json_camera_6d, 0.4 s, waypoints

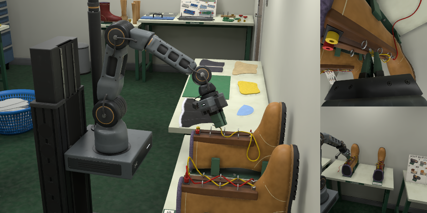R 221 62 1531, 36 93 -2, 70 -26 66, 6. Base. Camera 799, 0 -93 -36
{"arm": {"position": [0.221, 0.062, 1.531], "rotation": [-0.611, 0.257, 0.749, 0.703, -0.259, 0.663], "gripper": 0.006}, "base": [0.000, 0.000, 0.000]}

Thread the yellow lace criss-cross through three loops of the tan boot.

{"arm": {"position": [0.220, 0.075, 1.527], "rotation": [-0.685, 0.294, 0.667, 0.602, -0.288, 0.745], "gripper": 0.000}, "base": [0.000, 0.000, 0.000]}
